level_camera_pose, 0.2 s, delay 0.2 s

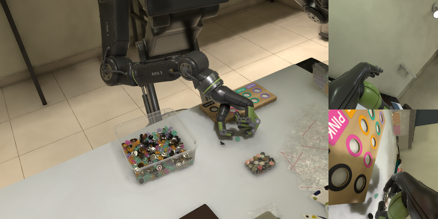R 144 583 592, 1 72 -70, 100 0 1, 13, tips 17 27 106, 17 67 108, 6 44 74, -10 40 66, -21 39 60. L 293 212 619, -79 11 -60, -57 22 79, 96, tips 15 12 123, 21 -106 124, 4 -106 125, -13 -107 122, -28 -104 102. Camera 602, -5 62 78, 100 9 0
R536646398501572430600500501013t500500500i500500500m500500500r500500500l500500500 L573553405421511440443522579096t500500500i500500500m500500500r500500500l500500500

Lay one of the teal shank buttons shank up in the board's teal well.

R535649399503572431600500504013t500499499i499499500l500500499
